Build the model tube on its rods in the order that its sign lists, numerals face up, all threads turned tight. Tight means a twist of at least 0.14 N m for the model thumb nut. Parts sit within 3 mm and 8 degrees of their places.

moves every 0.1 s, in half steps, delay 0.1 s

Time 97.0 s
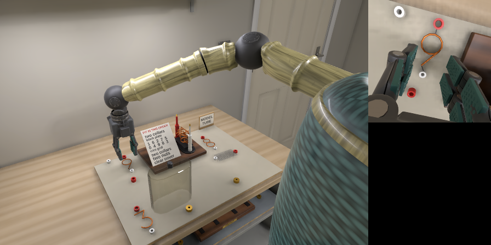C529 R438644446501600499587500549047e551547447

hold
hold
hold
hold
R502514500500500500508e502514504
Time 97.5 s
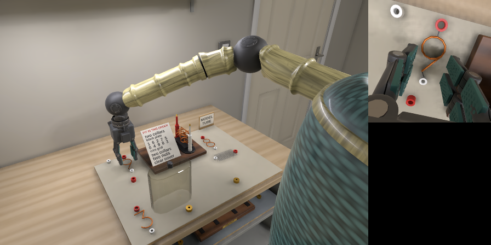C529 R438646446500600499587500549047e551547447

R502526500
R502528500
R500522500
R500518500
R500514500
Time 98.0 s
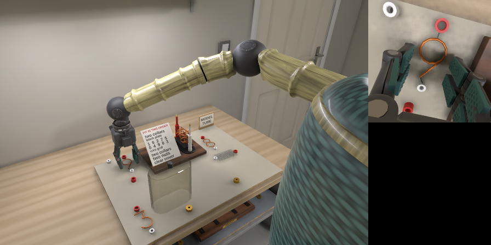C529 R438652446500600499587500549055e550551447

R500508500
hold
hold
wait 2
R500500500500500500481
hold
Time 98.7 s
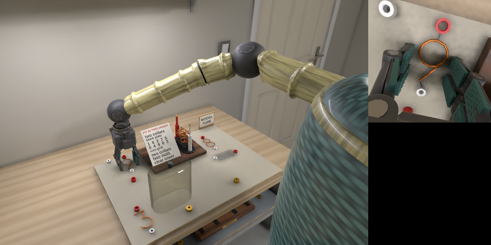C529 R438654446500600499587500549055e550552447

hold
hold
R502490500
R502472500
R502444500e510472503
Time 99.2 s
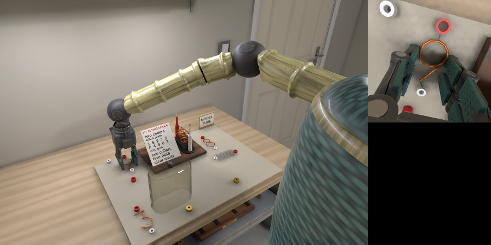C529 R438651447500600499587500549042e550550447

R504416500e518460505
R508394502e522440501
R510384503e522432497
R516388505e528438500
R525402510500498498500e538448506
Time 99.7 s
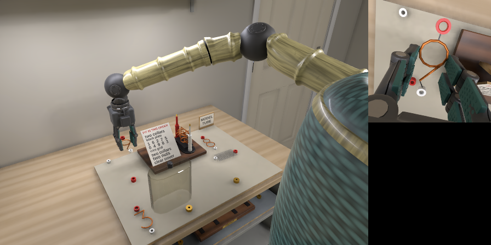C529 R441624447500600499587500549042e557534447

R547428519
R574458531498498500500
R596480536498498500500e594470540
R610488543498496500500e602476542
R613494545e606480539
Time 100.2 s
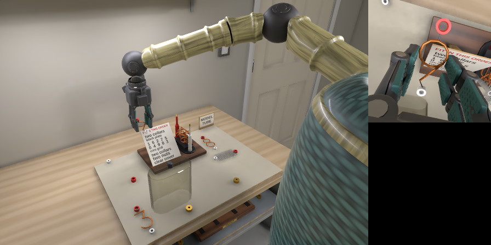C529 R462612456500600499586501551042e578524456

R613494545500498498500e606484535
R608496541500498498500e600486528
R602498538500496498500e595488522
R582504531e577498517
R559508524
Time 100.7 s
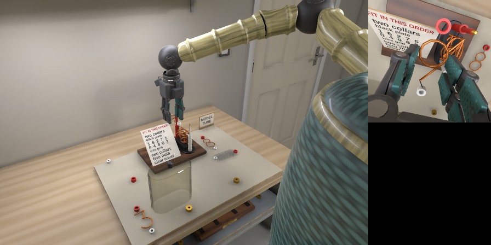C529 R489611466500600499584501554042e605520463

R531508514
R510504505
hold
hold
hold
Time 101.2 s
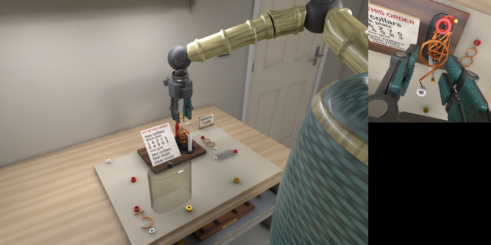C529 R493612468501600499584500554042e608520464

R507502512
R511506523
R511510523
R507512516
R504512506
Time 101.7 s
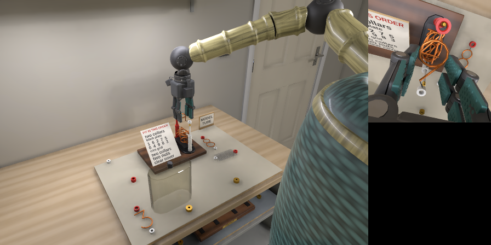C529 R496614473500600499584500553042e610522464

R500512500
R500514500
R500516500e502516506
R500516500e502516506
R500518500
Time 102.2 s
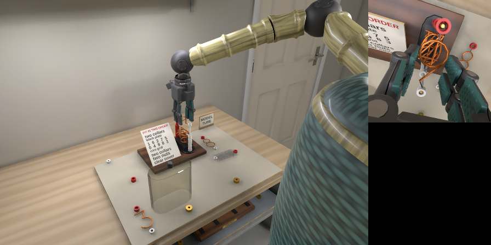C529 R496618473500600499585500553042e610524465

R500520500
R500528498
R500532500
R500534500498500500500
R500528500
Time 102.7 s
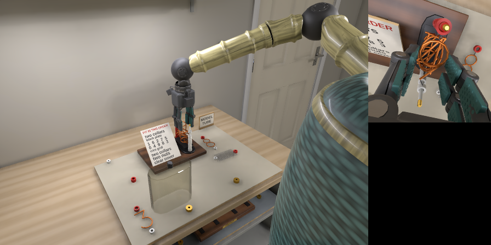C529 R496626473500600499584500554042e608527466

R500520500e502516506
hold
R500502500
hold
hold
R500500498500500500510
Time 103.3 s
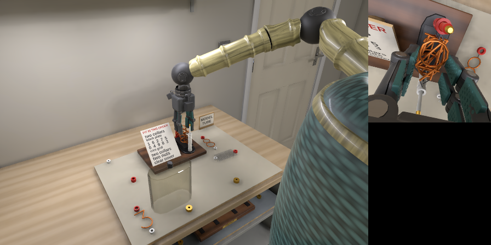C529 R495629473500600499584501554042e608529467

R500500498500500500508
hold
hold
R500490500
R500474500
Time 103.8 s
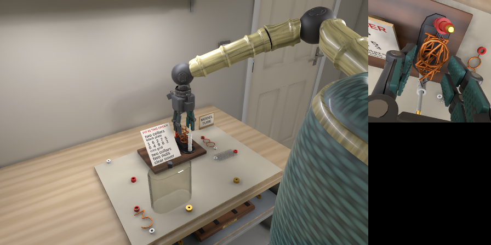C529 R496628473500600499584501554050e608529467

R502452500
R504430500e517468491
R516426505e529468492
R535438512502502500500e545470493
R555464519500504500500e556480497
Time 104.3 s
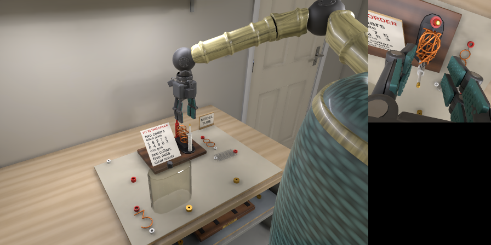C529 R500612474500600500585500553050e615521465

R567496520500504500500e562496504
R565534522500504500500e556514509
R553570517e539530512
R545592515500502498500e525540516
R541600515500504498500e521542515
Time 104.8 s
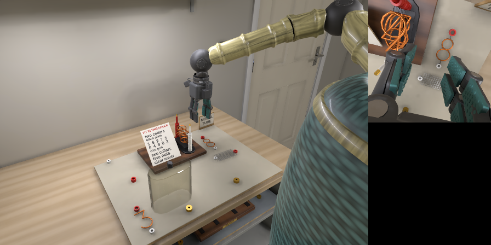C529 R515624480500600500586500551050e628525467

R537596512e519544515
R535586510500502500500e517542513
R528570508e515530509
R518548505e508522506
R510526503
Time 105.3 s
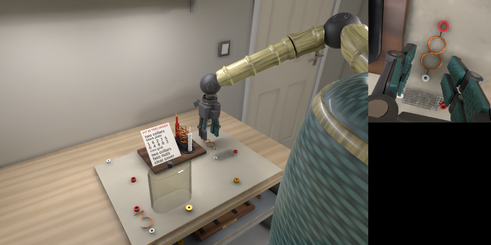C529 R524645482500600499587500549050e632535470

R504510502
hold
R500498500
hold
hold
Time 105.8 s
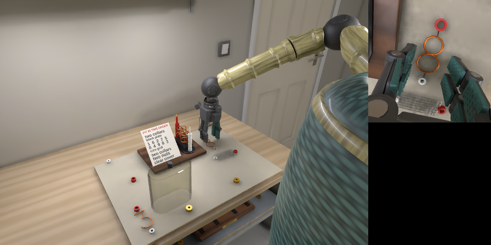C529 R524646483500600499587500549050e632536471

R498512500500502500505
R498526500
R500528498
R500524498
R500518498e500516504
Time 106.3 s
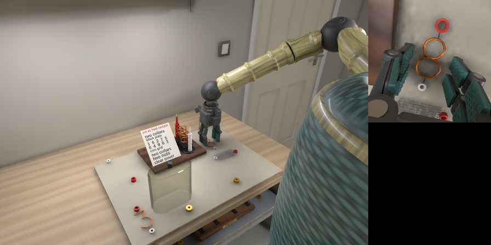C529 R524652483500600499588500548055e630538471

R498514500
hold
R500502500
R500500498
hold
